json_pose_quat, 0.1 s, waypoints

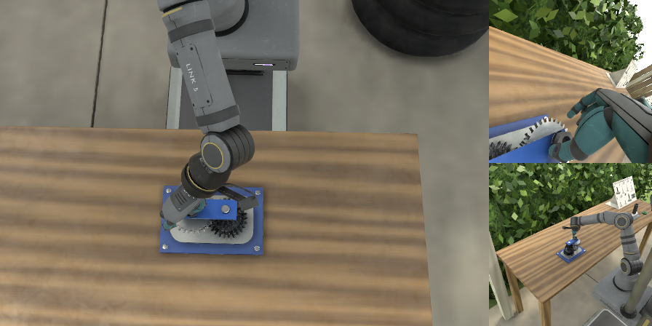R 547 -27 138, 0 0 -100, 56 -83 0, 32, tips 11 6 104, 13 65 105, 6 36 62. Base. Camera 708 86 1035, -28 -1 -96, -3 100 0
{"arm": {"position": [0.547, -0.027, 0.138], "rotation": [0.000, 0.956, 0.294, 0.000], "gripper": 0.032, "thumb": [0.011, 0.006, 0.104], "index": [0.013, 0.065, 0.105], "middle": [0.006, 0.036, 0.062]}, "base": [0.000, 0.000, 0.000]}

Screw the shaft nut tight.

{"arm": {"position": [0.557, -0.041, 0.138], "rotation": [0.000, 0.947, 0.322, 0.000], "gripper": 0.017, "thumb": [0.013, 0.015, 0.104], "index": [0.013, 0.064, 0.105]}, "base": [0.001, 0.000, 0.000]}
